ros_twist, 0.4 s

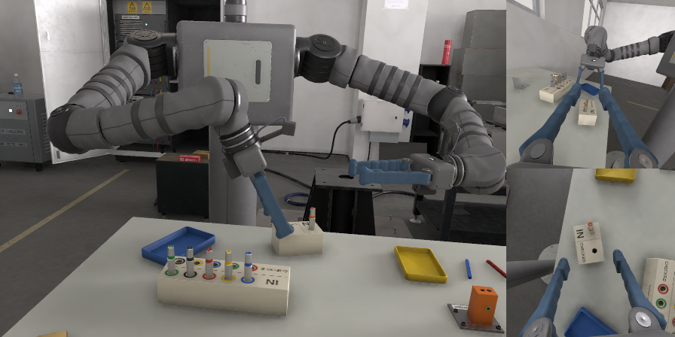R 489 47 70, -3 44 -90, 100 7 0, 92. L 495 209 163, 0 -100 0, -100 0 0, 40. Camera 1208 -94 378, -95 12 -28, 12 99 2

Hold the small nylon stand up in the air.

right_twist: {linear: {x: -0.002, y: 0.033, z: -0.071}, angular: {x: 0.00, y: 0.01, z: 0.00}}
right_gripper: {position: 0.092}
left_twist: {linear: {x: 0.000, y: 0.000, z: 0.000}, angular: {x: 0.00, y: 0.00, z: 0.00}}
left_gripper: {position: 0.040}
